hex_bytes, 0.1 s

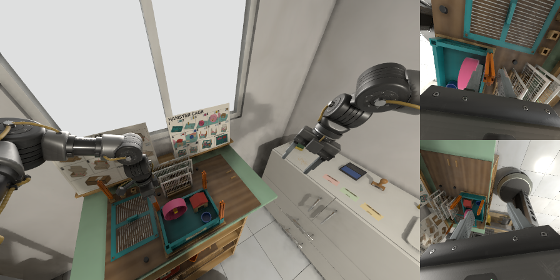R 301 378 342, -31 95 -2, 71 22 -67, 70. L -258 599 341, 0 100 0, -47 0 88, 32. Base. Camera 1625, 0 63 78, 100 0 0

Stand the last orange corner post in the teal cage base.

8008008008008008005D381680E7227F27FC7D5B68800800800
